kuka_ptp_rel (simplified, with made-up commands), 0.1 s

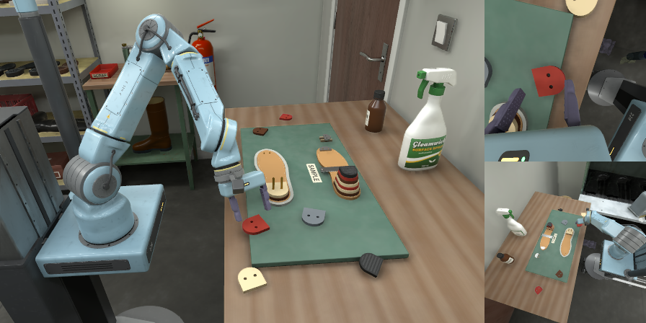R joints -48 39 -81 131 43 32 171, 447 -146 59, 20 -41 -89, -90 -44 0, 68. Torso joints 573. Base. Camera 456 -762 584, 0 85 -52, 100 -3 -4

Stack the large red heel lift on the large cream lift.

PTP_REL {A1 0.78, A2 0.59, A3 0.62, A4 -0.12, A5 0.84, A6 0.14, A7 -0.57}
